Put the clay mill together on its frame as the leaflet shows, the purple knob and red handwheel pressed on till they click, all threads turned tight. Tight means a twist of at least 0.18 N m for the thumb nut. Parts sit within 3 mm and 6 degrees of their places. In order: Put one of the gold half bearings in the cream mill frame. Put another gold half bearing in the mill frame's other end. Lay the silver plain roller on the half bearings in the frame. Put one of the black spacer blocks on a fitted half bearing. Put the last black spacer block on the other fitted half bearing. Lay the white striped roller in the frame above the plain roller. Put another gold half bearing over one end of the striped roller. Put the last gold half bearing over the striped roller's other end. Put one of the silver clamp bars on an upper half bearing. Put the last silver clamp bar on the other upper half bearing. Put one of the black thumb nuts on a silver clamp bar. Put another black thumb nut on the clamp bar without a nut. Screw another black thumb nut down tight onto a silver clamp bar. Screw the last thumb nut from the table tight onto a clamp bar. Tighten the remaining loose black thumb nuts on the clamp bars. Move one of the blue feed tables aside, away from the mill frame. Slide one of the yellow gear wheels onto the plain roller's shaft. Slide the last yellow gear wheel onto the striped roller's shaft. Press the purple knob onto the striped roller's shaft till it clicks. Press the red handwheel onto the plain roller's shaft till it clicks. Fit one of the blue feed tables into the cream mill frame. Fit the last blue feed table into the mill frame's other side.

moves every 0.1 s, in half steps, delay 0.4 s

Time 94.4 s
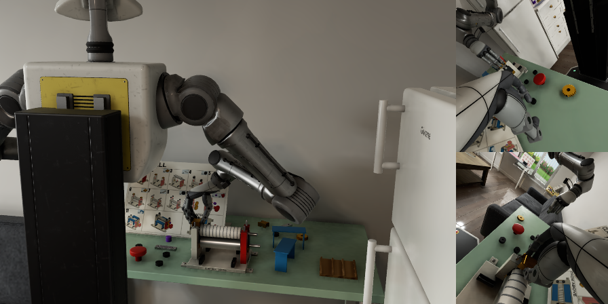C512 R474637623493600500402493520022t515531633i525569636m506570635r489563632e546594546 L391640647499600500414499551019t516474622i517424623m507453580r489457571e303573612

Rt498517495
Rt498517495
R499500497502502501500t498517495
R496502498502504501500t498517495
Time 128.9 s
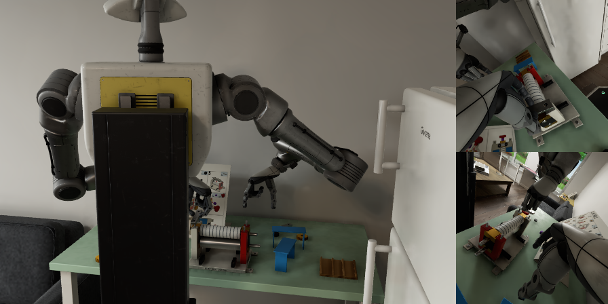C512 R529631645495599488400495500054t511502634i516598636m506547580r489543571e585580573 L474634624489599494401490513005t517464622i519434624m507451568r489454561e373599609

Rt502509493i501491495 L497506501493494501500t500489496
Rt502509496i500497498 L498504499492500502500t500489495
Rt501507499i500498500 L501502498492506502500t500489495
Rt500500502i500499500 L501502498493508501500t500489496
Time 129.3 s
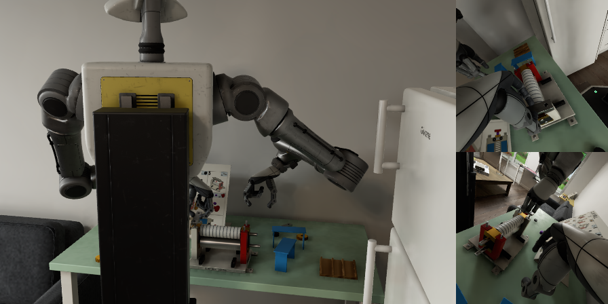C512 R529631645495599488400495500035t513515628i516585627m506547580r489543571e586580573 L474635624484598490402485509005t517464622i519434624m507451568r489454561e375599610

Rt499496504i501494499m500500499r500501499 L501502498496508500500t500489496
Rt499494500i500498500m501500500r501500500 L498502499496502500500t500489496
Rt500500498i500499500m501500500 L496504500496496500500t500489495
Rm500500501r500500501 L497506501496494500500t500489496
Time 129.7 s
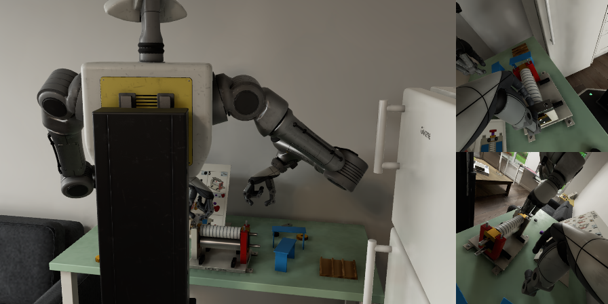C512 R529631645495599488400495500023t515524623i517579624m506547580r489543571e585580573 L474637624482597483402484512005t517464622i519434624m507451568r489454561e376598612

Rt501503499m499500500 L498508499497498501500t500489496
Rt501505499 L498508499t500489496
Ri501496499m500500499r500500499 L498506499t500489496
Rt500509498i501491497m500500497r500500497 L497504496t500489496
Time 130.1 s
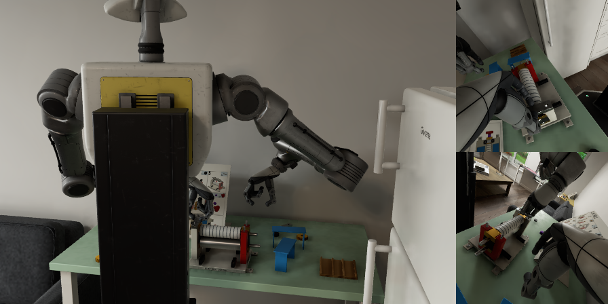C512 R529631645495599488400495500024t515521623i517576624m507547580r490543571e586580573 L474638624482596480402485512005t517463622i519434624m507451568r489454561e377598611

Rt500501500i500499500m500500501r501500500 L497504496t500489496
Ri499504501m500500501r500500501 Lt500489496
Lt501489495
Lt501488495
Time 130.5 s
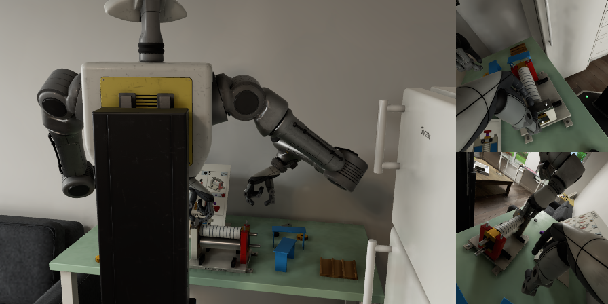C512 R529631645495599488400495500016t516527622i518572622m507547579r489543570e586580573 L474639624482596479402484512005t517464622i519434624m507451568r489454561e377599611

Lt501488496i501509497
Lt501488496
L496504498t501488496
Lt501488495
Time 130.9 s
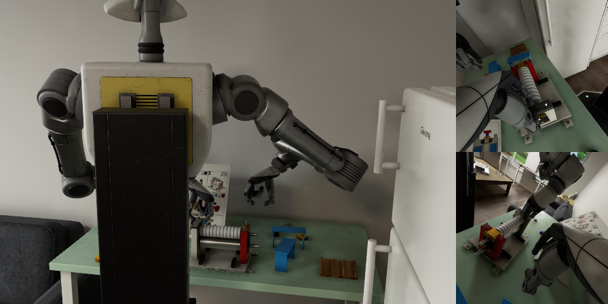C512 R529631645495599488400495500019t516526622i517575623m507547580r489543571e585580573 L474640624482596480402484512005t517464622i519435623m507451568r489454561e377599611

Lt501488495
L496504498t501488495i501508497
Lt501488495
Lt501488495
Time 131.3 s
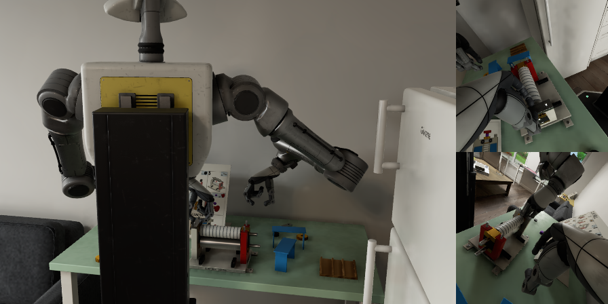C512 R529631645495599488400495500019t516526622i517575623m507547580r489544571e585580573 L474640624482596480402485512005t517464622i519435623m507451568r489454561e377599611

L498498499500500500500t501488495
Lt501488495
Lt501488496
Lt501488496
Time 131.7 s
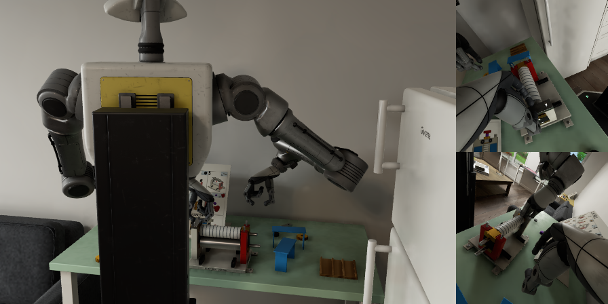C512 R529631645495599488400495500019t516526622i517575623m507547580r489544571e585580573 L474640624482596480402485512005t517464622i519435623m507451568r489454561e377599611

L499498497
hold
hold
hold
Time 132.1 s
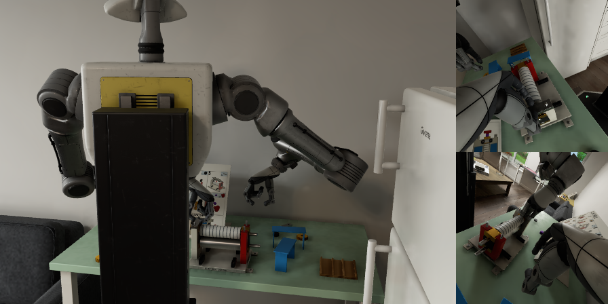C512 R529631645495599488400495500019t516526622i517575623m507547580r489544571e585580573 L474640624482596479402485512005t517464622i519434624m507451568r489454561e377599611

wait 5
R508506511501508498500 L497502496t501494498i501505498
R517516527501516498500 L497504496499500502500t500499500i500501500
R526526544504522497500 Lt500501500i500499500
R534534555505528496500 L496500498
R536538560505532496500 L496488498t500501499i500498500
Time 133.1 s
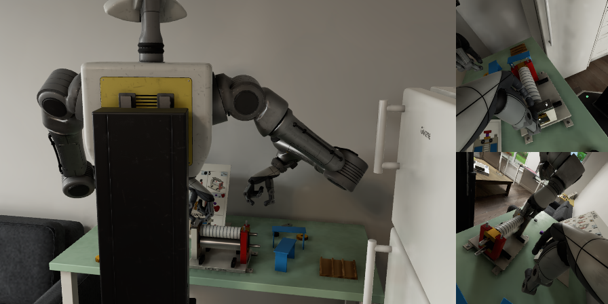C512 R529631645495599488400495500019t516526622i517575623m507547580r489544571e586580573 L474639624482596479402485512005t517464622i519434624m507451568r489454561e377599611

R538538564505534496500 L494472499t500502500i500498500
R540540565506534494500 L482464499501500498500t499505500i499495500m500501503r500501503
R540540565506534494500 L463464501504500497500t499508500i499492500m500501506r500501506
R539538566507534495500 L434472505505498496500t499506500i499494500m500500506r500503507
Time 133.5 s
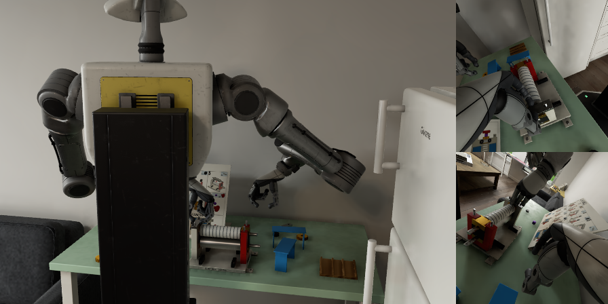C512 R536638656495599490402496518019t516526622i517575623m507547580r489544571e583582576 L474640624481596479402484512006t517465622i519433624m507451568r489454561e377598612

R538538564507534495500 L408482507506498494500m500500506r500501506
R538540564506536492500 L393490508508500493500m500501505r500501504
R538540564506536492500 L391492509508500493500m500501505r500500503
R539540566506534494500 L391496509508500493500e402482454
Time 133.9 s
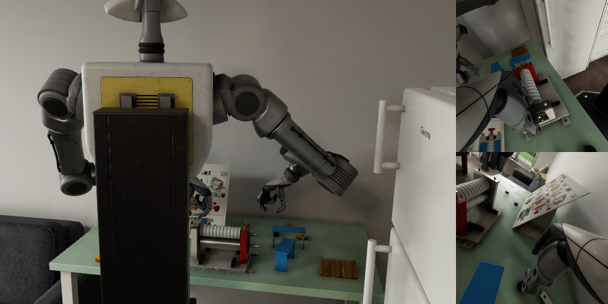C512 R544646669495600493408498539019t516526622i517575623m507547580r489544571e579585579 L470633624483596480402485512013t516470622i518428624m507452571r489455564e373597612

R539540562506532494500 L393500508508500493500
R530538550506528494500 L393508508508500493500
R520534535506520494500 L393516508508500493500
R510528519505510496500 L395524509507500495500
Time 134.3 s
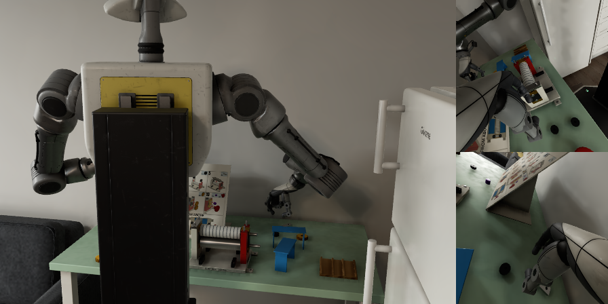C512 R552655683497600497421500561019t516526622i517575623m507547580r489544571e573588586 L450631627488598486401489510018t516473622i518425624m507453579r489457570e352594606

R503526504504504497500 L395526509507498495500
R500514500 L400526508508498493500
L408524507508500493500
R498498499 L424520507505500496500e463472460
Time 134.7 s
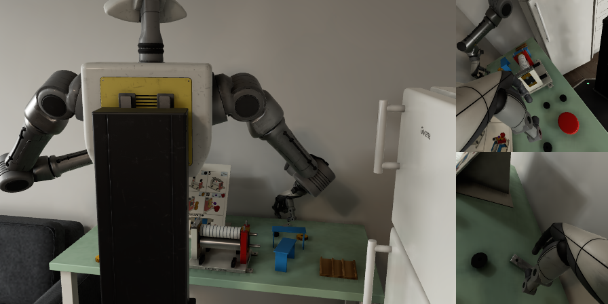C512 R559664695499600499435500576019t516526622i517575623m507547580r489544571e567590594 L427632629494600493401495510018t516473622i518425624m507453580r489456571e331588593

L443514505504500497500
L470508502503500499500
L489502499
hold
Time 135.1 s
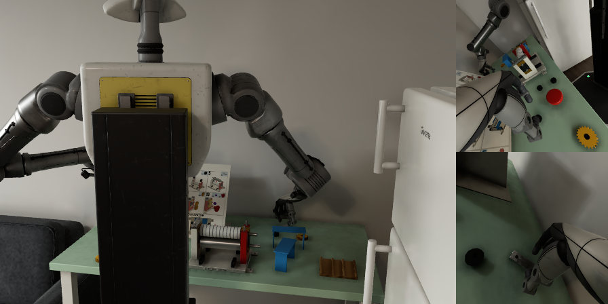C512 R560668695500600500436500577019t516526622i517575623m507547580r489544571e564591596 L406638631499600499400499509018t516473622i518425624m507453580r489456571e317580580

hold
hold
hold
R501496498 L501500498
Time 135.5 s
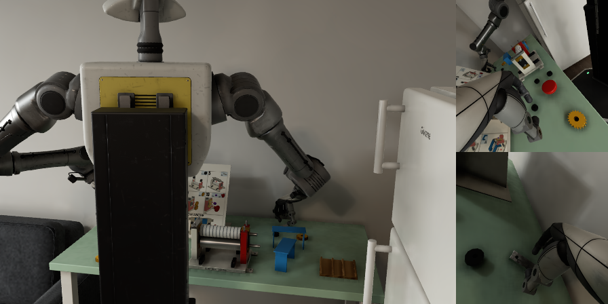C512 R560668696500600500436500577019t516526622i517575623m507547580r489544571e564591596 L398640632501600500400501509018t516473622i518425624m507453580r489456571e313577576

hold
hold
hold
Lt500501501i500499502m500500501
Lt498507506i500490508m499499512
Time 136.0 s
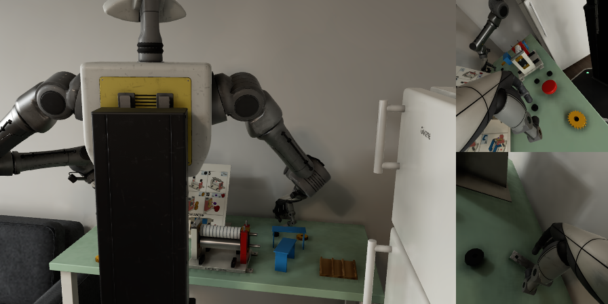C512 R560668696500600501436500577019t516526622i517575623m507547580r489544571e564591596 L398640632500600500400500509018t516473622i518425624m507453580r489456571e313577576

Lt496519512i502477512m498485537
Lt494530510i505470508m499461549
Lt495527503i507479502m501439537
Li506491500m502453516
Lt499507498i503495499m502474502
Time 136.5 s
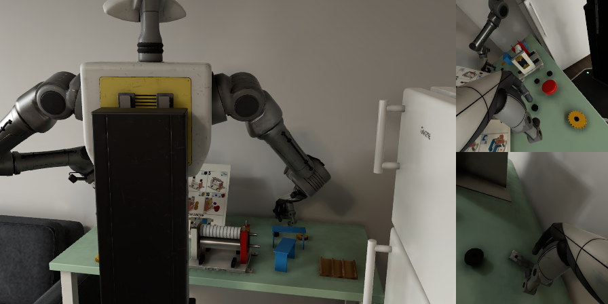C512 R560668696500600501436500577019t516526622i517575623m507547580r489544571e564591596 L399640632500600500400500509027t515478627i517417630m506453589r489456571e313577576

hold
hold
R499508497t500503500i500497500 Lt500501500m500499500
R498518495t501507500i501493500
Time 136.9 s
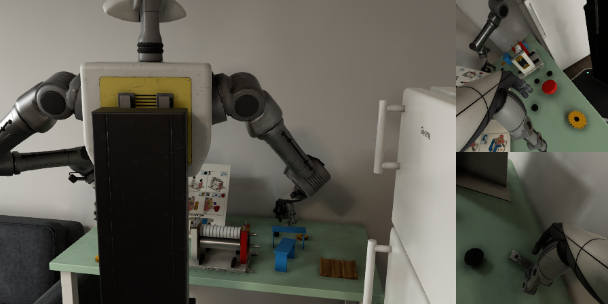C512 R560668696500600501436500577019t516526622i517575623m507547580r489544571e564591596 L399640632500600500400500509100t509508633i525390636m507393636r489456571e313577576

R498518495t501510500i501491500
R500514496t501504500i501495500
R499506497498500499500t500503499i500496499m500500499r500500499
Rt500507498i501493497m500500497r500500497
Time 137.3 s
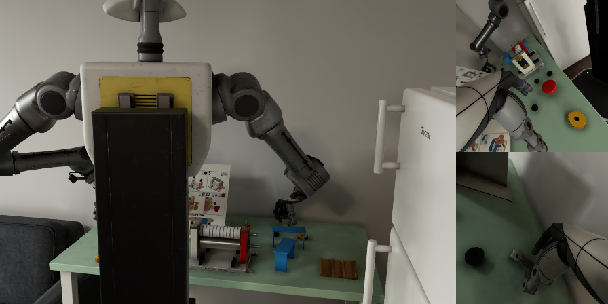C512 R560669695500600501436500577017t516527622i517574623m507547580r489544571e564591596 L399640632500600500400500509104t509510633i525388635m507388635r489456571e313577576

Rt501511497i502489496m500500496
Rt501510497r500500497
R499496497t501510497m500500497r500500497 Lt501496501i500503501m500501500
R495478493500498500500t500510497m500500497r500500497 Lt501493501i500507501m500505500
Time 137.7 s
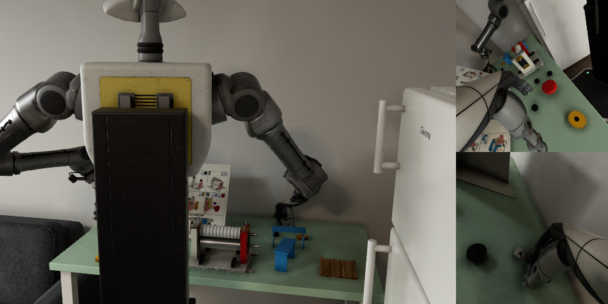C512 R560672695500600500436500577007t517534622i518567623m507547579r489544571e562591597 L399640632500600500400500509104t509510633i525388635m507388635r489456571e313577576

R489456487502494501500t501510497m500500497r500500497 Lt502490500i500510500m500508500
R471442469502484501500t501510497m500500497r500501497 Lt502490500i500510500m500510500
R451438451500472500500t501511496i501490496m500500497r500501497 Lt502490500i500509499m500510500
R441438441500464500500 Lt502490500i500509500m500511500
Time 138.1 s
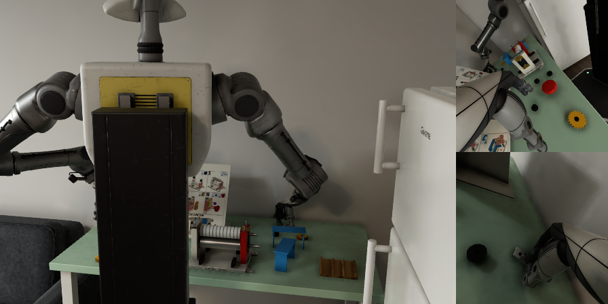C512 R559671695500600499435501576005t517535622i519566623m507547574r489544566e563591596 L399640633500600500400500509099t509506634i525392636m507389635r489456571e313577576

R437438436499462502500t501511496m500501497r500501498 Lt502490500i500510500m500511500
R433438434499462502500 Lt502490500i500510500m500511500
R433438434499462502500 Lt502489500i500511500m500510500
R433440434496460503500t501511496m500501499r500501499 Lt501491500i500505500m500510500
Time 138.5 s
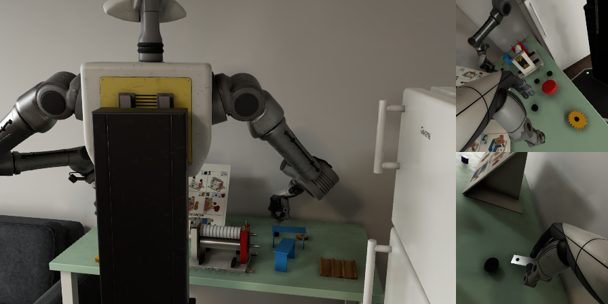C512 R551658686501600501423500564004t517536622i518566624m507547570r489545562e571590586 L399640632500600500400500509072t511493634i525405635m507403635r489456571e313577576

R433440434496460503500t501511496 Lt500498500i500505500m500505500
R437442436499462502500t501510496i502489495 Lt500498500i500504500m500505500
R441444441499466502500t501510496 Lt500499500i500502500m500501500
R451454451497472501500t501510496 Lt500493499i500503499m500504499r500500498
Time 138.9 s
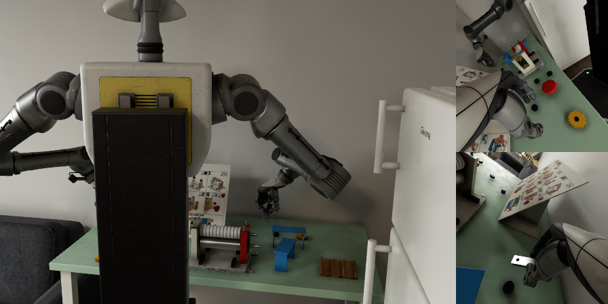C512 R538647674501600501410500543004t517536622i518566624m507548568r489545561e576588580 L399640632500600500400500509049t513481634i525417636m507415635r489456571e313577576

R463466464497478501500t501510497 Lt500499500i500501500m500501500r500500501
R481480481498486504500t501510497 Lt500498500i500502500m500502500r500500501
Rt501511497 Lt500502500i500499500m500499500
R499496497t501511496 Lt500501500m500499500
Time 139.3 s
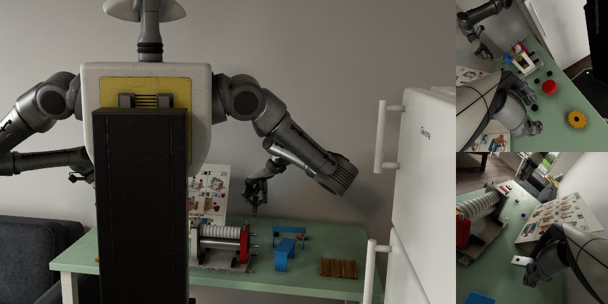C512 R526635661501600501402501518005t517536622i518566624m507549568r489546560e580584577 L399640632500600500400500509041t514478634i525421635m507421635r489456571e313577576

hold
R499498497 B500500499
B500504491
B500512477
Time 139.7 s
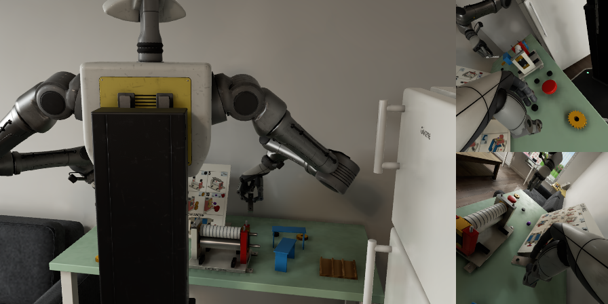C512 R522632658500600501401500510005t517536623i518565624m507549568r489546560e581583578 L399640633500600500400500509038t514476634i525422635m507422635r489456572e313577576

B501520461
Rt501511496 B502526447
Rt501511496 B502531437
Rt501511496 L498500499 B502534432
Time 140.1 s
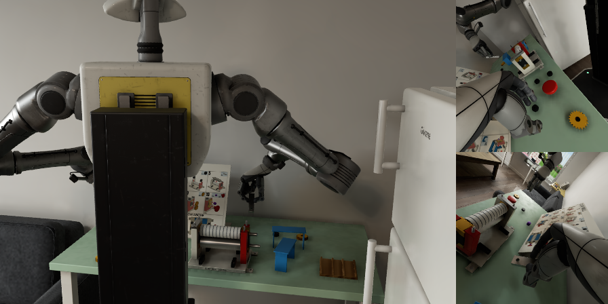C512 R524632656499600500401499512005t517536623i518565624m507549568r489546560e581583577 L400640633500600500401500511039t514477634i525421635m507421635r489456572e313577577

Rt501511496 B502535431
Rt501511495 B502533434
Rt501511495 B502529441
Rt501511496 B501523453
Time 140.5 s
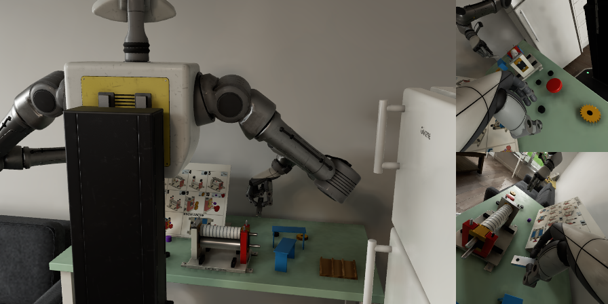C512 R531632643500600500404499528005t517536623i518565624m507549568r489546560e576583558 L405640641500600500404500527039t514477634i525421635m507421635r489456572e311577598

Rt501511496 B501516468
Rt501511496 B500508484
Rt501511496
Rt501511496
